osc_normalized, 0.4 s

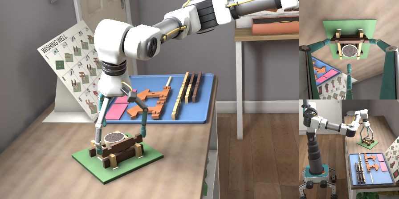R 637 -12 874, 16 -17 -97, 96 26 11, 129, tips 0 -74 199, 65 40 199, -53 31 201. Base. Camera 315 948 1383, 20 -90 -38, -98 -18 -10

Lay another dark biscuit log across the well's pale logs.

[-0.001, 0.003, -0.020, 0.000, 0.000, 0.000, -0.30, 0.000, 0.000, 0.000, 0.000, 0.000, 0.000, 0.000, 0.000, 0.000, 0.000, 0.000, 0.000]
